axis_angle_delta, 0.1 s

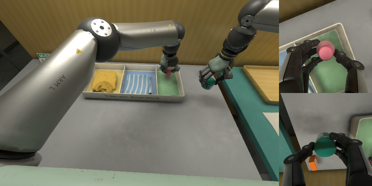R 554 -330 127, -1 1 -100, 1 100 0, 47, tips 0 -33 145, 23 18 146, 0 31 147, -23 24 146. L 697 -150 78, 36 -17 -92, -45 -89 0, 35, tips 0 26 145, 23 -22 147, 0 -27 146, -23 -9 146. Base. Head 3 52. Camera 131 1 560, 61 3 -79, 5 -100 0

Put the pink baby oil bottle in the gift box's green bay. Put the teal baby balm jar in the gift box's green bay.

right position: 0.0 0.0 0.0; gripper: 3.2; thumb: 0.0 1.0 -0.2; index: 0.0 -0.6 -0.2; middle: 0.0 -0.6 -0.1; ring: 0.0 -0.6 -0.2
left position: -0.1 0.0 -0.2; gripper: 2.0; thumb: 0.0 -0.9 -0.2; index: 0.0 0.7 -0.2; middle: 0.0 0.5 -0.1; ring: 0.0 0.0 0.0
base: 0.0 0.0 0.0
